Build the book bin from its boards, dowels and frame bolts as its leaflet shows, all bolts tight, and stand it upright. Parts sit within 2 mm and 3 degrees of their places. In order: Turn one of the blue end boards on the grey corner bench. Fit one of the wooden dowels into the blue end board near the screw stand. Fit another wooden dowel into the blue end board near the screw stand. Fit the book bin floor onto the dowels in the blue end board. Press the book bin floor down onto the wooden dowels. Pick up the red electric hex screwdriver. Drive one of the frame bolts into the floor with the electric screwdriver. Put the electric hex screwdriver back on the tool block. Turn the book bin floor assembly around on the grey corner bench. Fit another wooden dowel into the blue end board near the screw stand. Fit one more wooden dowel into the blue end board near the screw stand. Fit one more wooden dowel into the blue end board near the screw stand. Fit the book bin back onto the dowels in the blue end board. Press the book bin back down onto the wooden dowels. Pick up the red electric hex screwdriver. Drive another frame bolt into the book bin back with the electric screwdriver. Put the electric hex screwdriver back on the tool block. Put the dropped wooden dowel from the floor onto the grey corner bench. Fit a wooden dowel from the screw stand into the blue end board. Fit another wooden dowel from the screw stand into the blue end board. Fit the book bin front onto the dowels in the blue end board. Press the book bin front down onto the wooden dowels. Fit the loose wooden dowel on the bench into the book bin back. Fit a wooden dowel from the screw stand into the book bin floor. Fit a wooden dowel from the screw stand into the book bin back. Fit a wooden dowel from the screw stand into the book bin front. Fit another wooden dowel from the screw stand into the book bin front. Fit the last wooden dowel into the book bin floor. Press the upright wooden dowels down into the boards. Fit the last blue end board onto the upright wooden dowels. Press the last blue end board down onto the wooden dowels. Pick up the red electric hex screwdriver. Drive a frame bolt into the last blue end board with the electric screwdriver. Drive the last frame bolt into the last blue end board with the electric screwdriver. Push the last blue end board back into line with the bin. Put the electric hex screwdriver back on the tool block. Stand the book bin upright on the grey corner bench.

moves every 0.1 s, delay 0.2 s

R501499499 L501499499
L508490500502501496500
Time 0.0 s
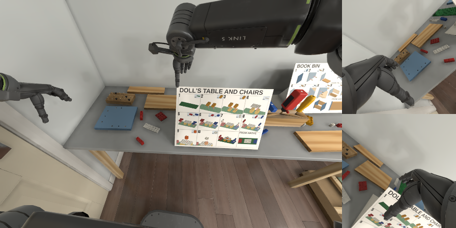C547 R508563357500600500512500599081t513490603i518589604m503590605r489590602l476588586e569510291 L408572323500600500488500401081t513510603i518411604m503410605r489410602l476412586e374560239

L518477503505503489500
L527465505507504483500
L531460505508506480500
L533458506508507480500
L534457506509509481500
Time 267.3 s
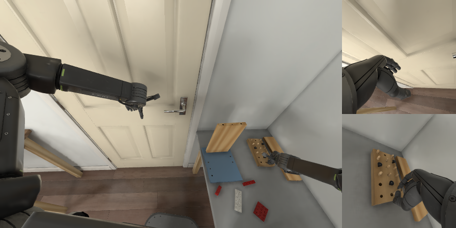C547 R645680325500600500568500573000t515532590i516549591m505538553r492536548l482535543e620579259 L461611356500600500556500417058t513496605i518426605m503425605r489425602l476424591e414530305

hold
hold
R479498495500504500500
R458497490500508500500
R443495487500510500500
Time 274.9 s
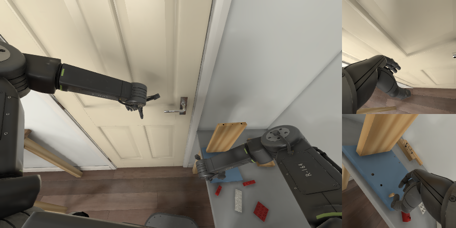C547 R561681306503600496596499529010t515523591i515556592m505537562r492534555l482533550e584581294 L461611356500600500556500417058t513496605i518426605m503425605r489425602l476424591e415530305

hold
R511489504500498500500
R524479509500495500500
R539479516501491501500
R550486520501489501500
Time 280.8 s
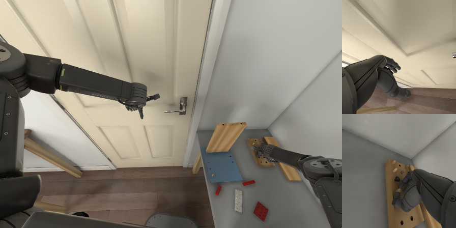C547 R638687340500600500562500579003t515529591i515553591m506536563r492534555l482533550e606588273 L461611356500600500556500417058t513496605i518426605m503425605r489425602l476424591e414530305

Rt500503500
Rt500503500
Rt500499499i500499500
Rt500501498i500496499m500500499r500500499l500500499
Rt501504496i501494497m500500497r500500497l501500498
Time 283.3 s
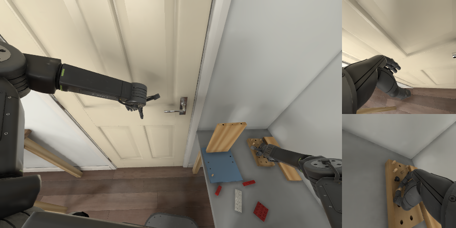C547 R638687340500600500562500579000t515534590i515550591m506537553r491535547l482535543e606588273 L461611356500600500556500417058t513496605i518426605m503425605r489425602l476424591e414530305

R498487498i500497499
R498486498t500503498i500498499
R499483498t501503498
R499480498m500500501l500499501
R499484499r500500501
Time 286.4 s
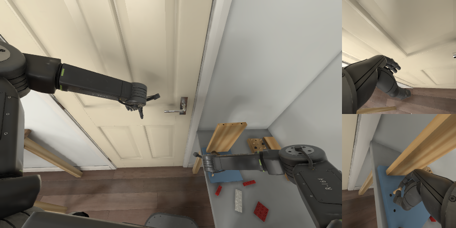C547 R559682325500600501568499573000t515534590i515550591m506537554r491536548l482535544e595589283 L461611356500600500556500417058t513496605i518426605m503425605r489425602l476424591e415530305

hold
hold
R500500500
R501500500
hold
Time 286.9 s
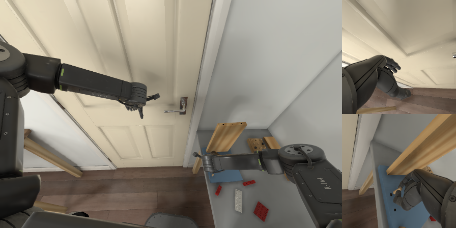C547 R559682325500600500568500573000t515534590i515550591m506537554r491536548l482535544e595589284 L461611356500600500556500417058t513496605i518426605m503425605r489425602l476424591e415530305

hold
R500500499500501500500
hold
hold
R498503497503500498500
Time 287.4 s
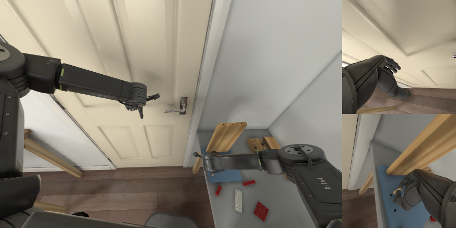C547 R559682326500600500568500573000t515534590i515550591m506537554r491536548l482535544e595589284 L461611356500600500556500417058t513496605i518426605m503425605r489425602l476424591e415530305

R497505496506500496500e489505504
R497506496505500496500e487503506
R499505497e489500507
R499504499501500499500
R500504499
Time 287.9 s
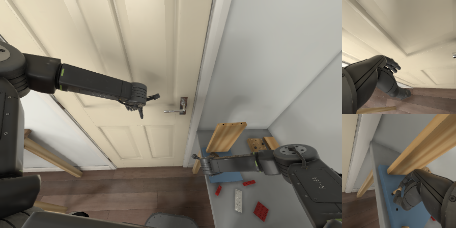C547 R558684325503600505568494573000t515534590i515550591m506537554r491536548l482535544e592590285 L461611356500600500556500417058t513496605i518426605m503425605r489425602l476424591e415530305

R500504499
R500504499
R500503499
hold
hold
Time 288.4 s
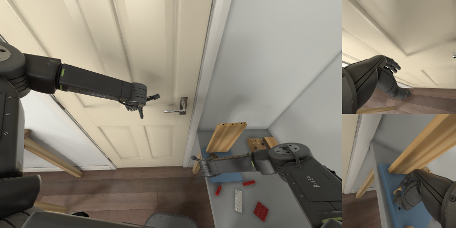C547 R558686325504600506568493573000t514534590i515550591m506537554r491536548l482535544e590591286 L461611356500600500556500417058t513496605i518426605m503425605r489425602l476424591e415530305

hold
R501499499
R501498499
R500498498
hold
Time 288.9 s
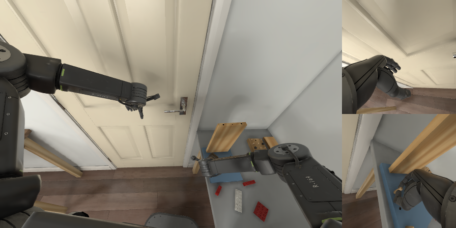C547 R558686325504600506568493573000t514534590i515550591m506537554r491536548l482535544e590591286 L461611356500600500556500417058t513496605i518426605m503425605r489425602l476424591e415530305

hold
R500501499
R500503499
R500503499
hold
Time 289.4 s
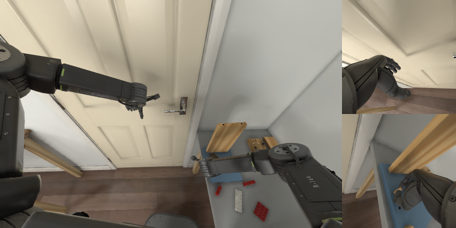C547 R558686325504600506568493573000t514534590i515551591m506537554r491536548l482535544e590591286 L461611356500600500556500417058t513496605i518426605m503425605r489425602l476424591e415530305

R500502499
hold
hold
Rt501502499i500498500l500500501
Rt501504498i500497499
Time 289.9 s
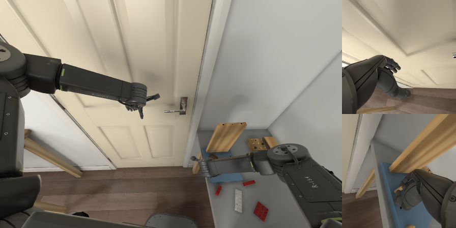C547 R558687325504600506568493573000t514534589i515550591m506537554r491536548l482535544e590591286 L461611356500600500556500417058t513496605i518426605m503425605r489425602l476424591e415530305

R500498499i501496499l500500499
R500497499t501503499i501497499m500500499l500500499
R501497500t500501500i500498500m500500501
Rr500499501l500500501
R501499499m500500502
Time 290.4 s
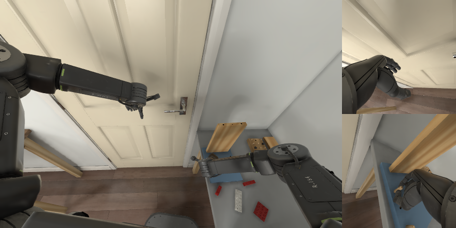C547 R558687325504600506568493573000t515534589i515551591m506537554r491536548l482535544e590591285 L461611356500600500556500417058t513496605i518426605m503425605r489425602l476424591e415530305

R501500499r500499502l501499502
R500501499
R500502499
R500503499
R500503499
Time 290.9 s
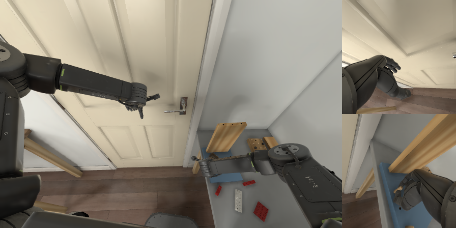C547 R558687325504600506568493573000t515534590i515551592m506537556r492535550l482534545e590591285 L461611356500600500556500417058t513496605i518426605m503425605r489425602l476424591e415530305

hold
Ri500498499m500499501
Rt500502500i500498499
Rt500502501i501496500m500499506r500499505l500499505
hold
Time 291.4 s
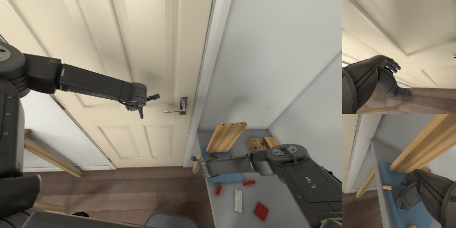C547 R558688325504600506568493573000t515535589i515549591m506537556r492535550l482534546e589592285 L461611356500600500556500417058t513496605i518426605m503425605r489425602l476424591e415530305

Ri501496501
Rt500499500i500497500l500500501
Rt500503498i500497498l500500499
Rm500500498r500500498l500500498
Rm500500497l501500498
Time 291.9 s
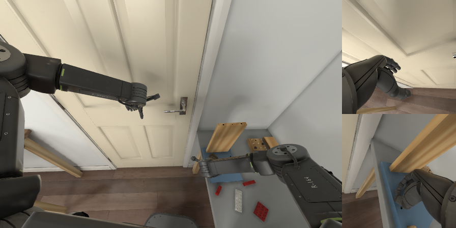C547 R558688325504600506568493573000t515535591i516545592m506536562r492534555l482532550e589592285 L461611356500600500556500417058t513496605i518426605m503425605r489425602l476424591e415530305

Rr500500497l501500498
Rm500500498l501501498
Rm500500498r500501498
Rl500501499
R502500499r500501499
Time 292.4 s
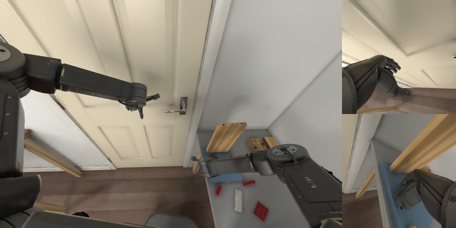C547 R558688325504600506568493573000t514536590i516545591m506536559r492534552l483533547e589592285 L461611356500600500556500417058t513496605i518426605m503425605r489425602l476424591e415530305

R513499501500501500500
R521499503500502500500
R518498502
hold
hold
hold
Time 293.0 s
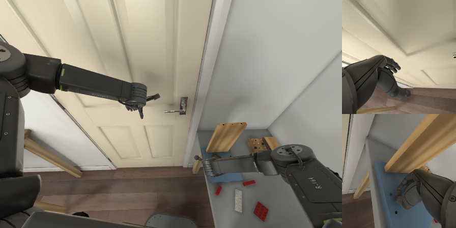C547 R563688326504600505569493572000t514536590i516545591m506536558r492535551l482534547e592591284 L461611356500600500556500417058t513496605i518426605m503425605r489425602l476424591e415530305

R500497499
R504483500t500500499i500500499
R510469501500501500500t500494500i500505500m500500502r500500502l500500501
R525468504500503500500t500488501i499509501m499501503r500499503l500500502
R540478506499505501500t500487502i499510501
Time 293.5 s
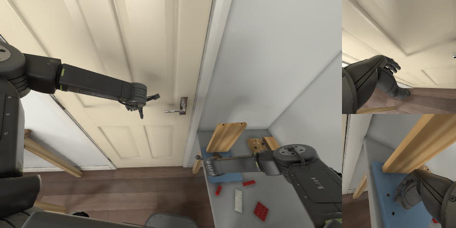C547 R565686326504600505570493572000t514536590i516545591m506536558r492535551l482534547e594589284 L461611356500600500556500417058t513496605i518426605m503425605r489425602l476424591e415530305

R551487508499506501500t500491501m500500503r500499502
R556491508499507501500t500497500i499502500m500500502r500500502l500500501
R558491509499507501500
R558492509499507501500
R558493509499506501500
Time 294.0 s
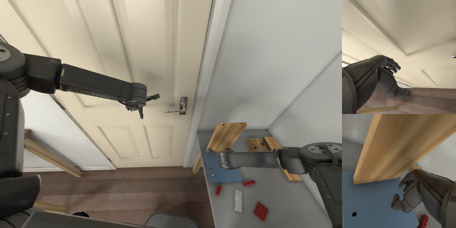C547 R581677329503600504574495567010t514523591i515556592m505537562r492533555l482534549e605580280 L461611356500600500556500417058t513496605i518426605m503425605r489425602l476424591e415530305

R557494509499506501500l500499501
R557497508499507501500
R557499509500507500500
R557501509500507500500e502499497
R557502509500507500500e498501502
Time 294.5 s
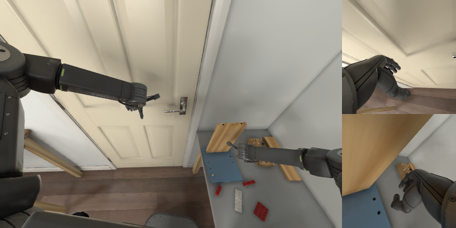C547 R606675333502600502581498559010t514524591i514556592m505537562r492534556l482533550e612575274 L461611356500600500556500417058t513496605i518426605m503425605r489425602l476424591e414530305

R557502509500507501500
R557502509499507501500
R557503509499506500500
R554503509500506500500e483525507
R537501506e486521504
